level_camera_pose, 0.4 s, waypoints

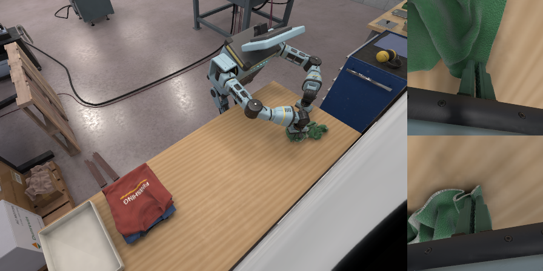R 585 1177 856, 1 100 1, -100 1 -9, 4. L 690 1179 1063, 1 100 0, -63 1 78, 5. Base. Camera 1207, -2 80 60, 100 3 0
R646794464501600501400501491004 L673795516501600500437501578005 B500500500

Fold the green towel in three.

R645782463505600500400505507003 L675782515500600500436500577000
